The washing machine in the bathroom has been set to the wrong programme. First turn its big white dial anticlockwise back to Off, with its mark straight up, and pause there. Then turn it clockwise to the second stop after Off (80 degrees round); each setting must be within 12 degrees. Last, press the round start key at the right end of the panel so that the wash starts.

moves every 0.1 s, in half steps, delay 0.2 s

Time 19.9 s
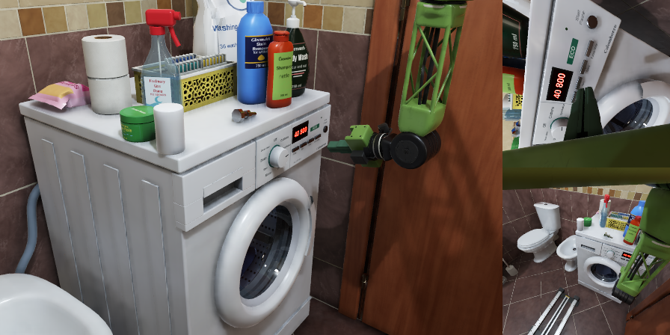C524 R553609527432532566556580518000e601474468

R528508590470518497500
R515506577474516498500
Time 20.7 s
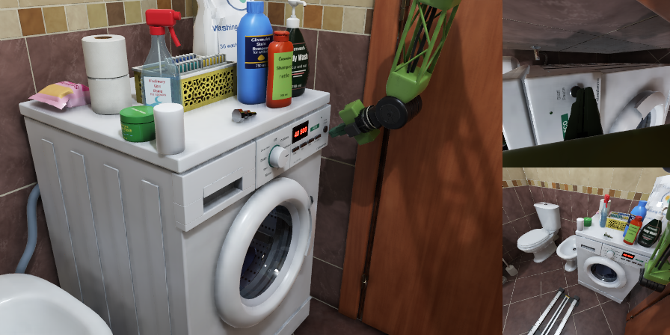C524 R557612552445553564559580485000e604471469

hold
hold
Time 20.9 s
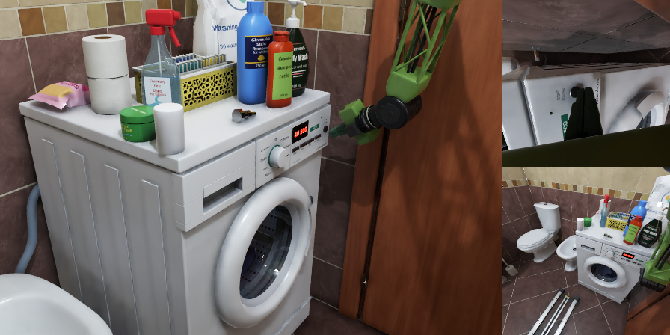C524 R557612552445553564558580484000e604471469

R493500504
R489500509
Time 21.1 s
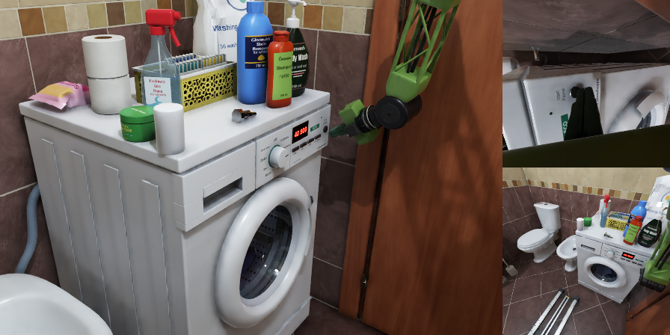C524 R557612552445553564558580484000e604471469

R488500510
R489500509
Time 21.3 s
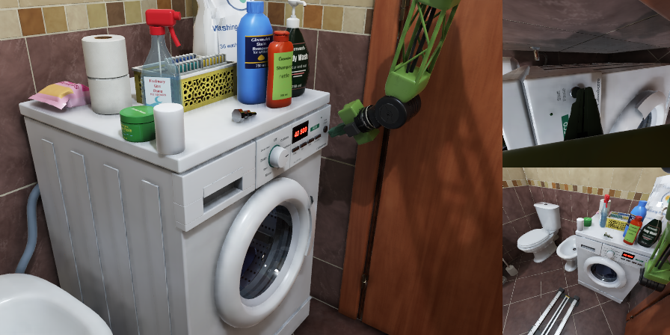C524 R556612553445553564558580484000e603472469

R490500507
R492500506
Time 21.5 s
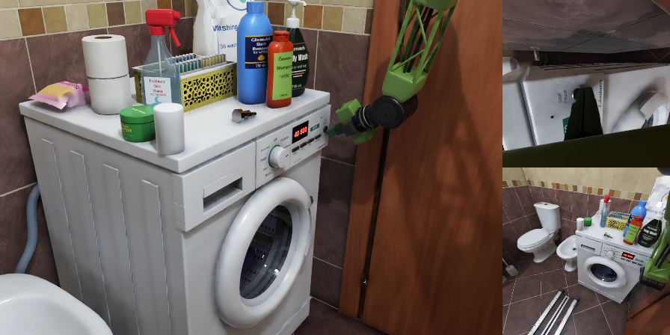C524 R555612554445553564558580484000e603472469

hold
hold
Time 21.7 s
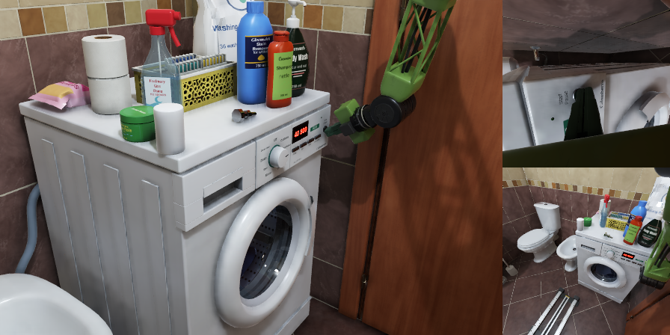C524 R554612555445553564559580484000e602473469

R497500503
hold
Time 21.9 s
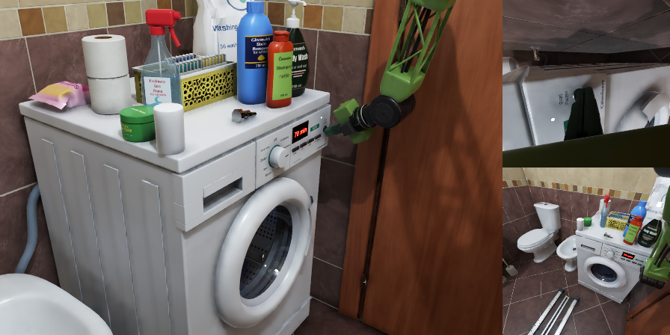C524 R554612555445553564559580484000e602473469

hold
hold
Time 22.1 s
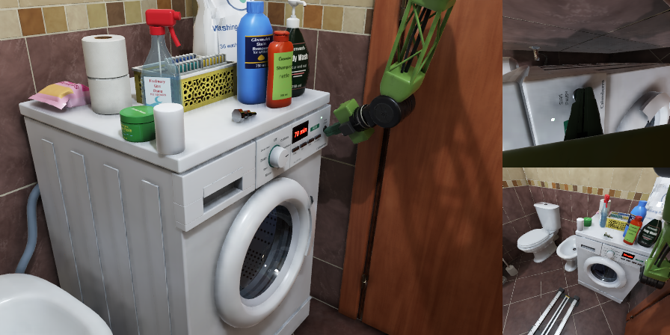C524 R554612555445553564558580484000e602473468

R511498491
R528494476500500500515
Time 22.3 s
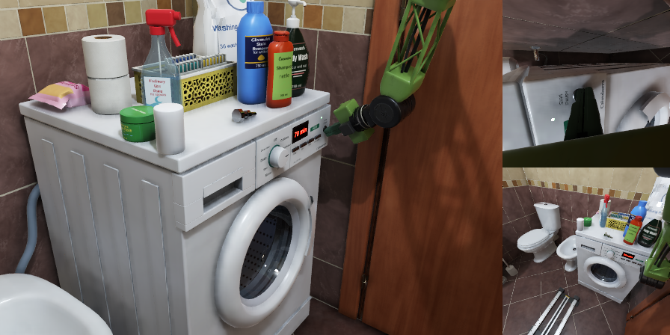C524 R554612555445553564558580484000e602473469

R545478457
R555464442500500500540
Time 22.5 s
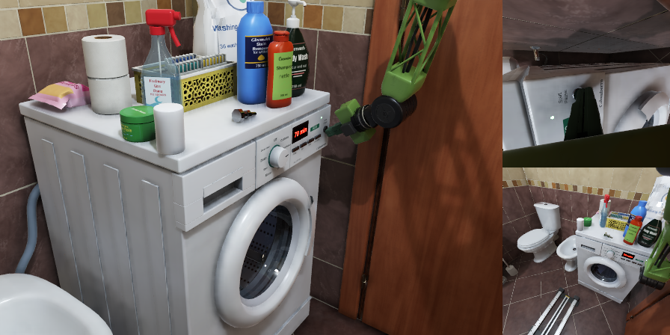C524 R557611552445553564559580484003e604471469

R560452433500500500536
R561446431500500500540
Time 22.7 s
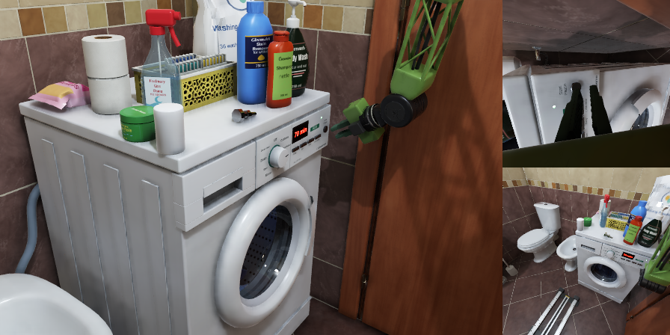C524 R563608546445553564559580484027e607464469

R557446433500500500540
R550452440500500500540
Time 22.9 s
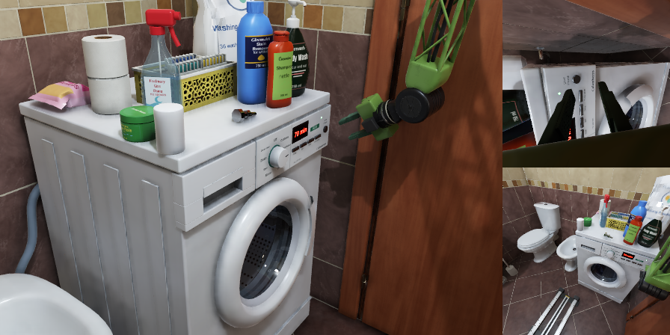C524 R569602539445553564559580484055e611456469

R538464453500498500534
R526474469
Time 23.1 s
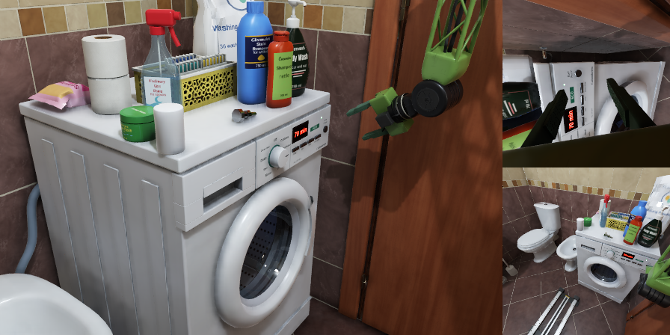C524 R575596532445553565559580484084e615449469

R514488483
hold
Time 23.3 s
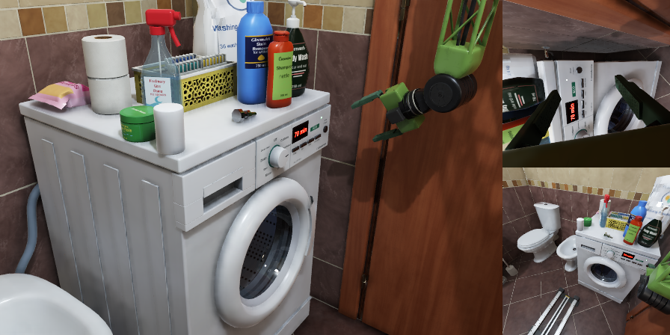C524 R578593529445553564559580485104e617446468

R500500500
hold
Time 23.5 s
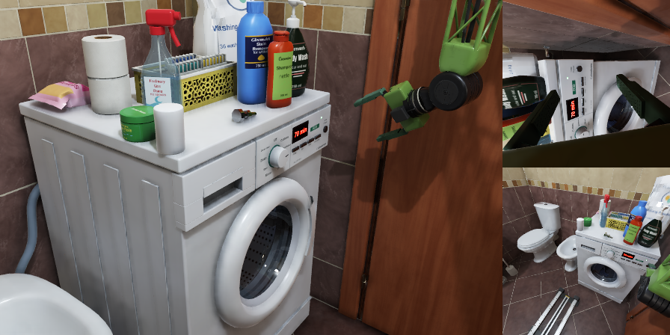C524 R579593528445553564559580485104e617445468

hold
hold
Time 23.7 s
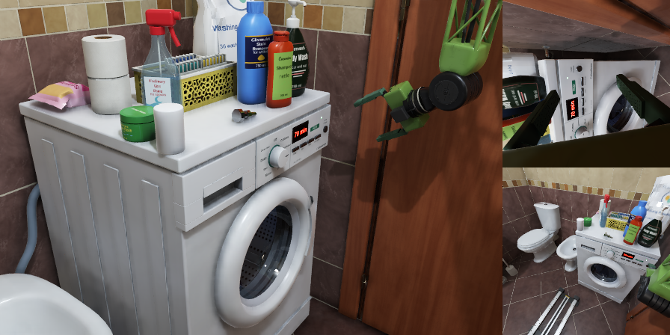C524 R579593528445553564559580485104e617445468

hold
hold
